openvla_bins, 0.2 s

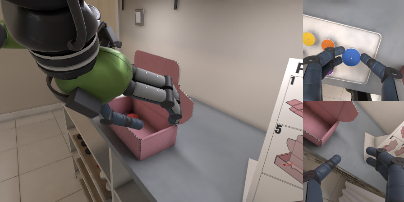R 2 26 276, 59 46 66, 80 -34 -49, 50, tips 0 -34 145, 12 33 147, -12 33 146. L -172 -112 760, 9 83 55, 72 32 -61, 31, tips 0 21 145, 12 -25 146, -12 -28 146. Base. Camera 313, 5 -91 -42

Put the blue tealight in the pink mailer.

128 128 128 128 128 128 101 128 128 128 128 128 128 128 128 128 131 137 103 130 132 127 32 128 128 128 128 128 128 128 128 128 128 128 128
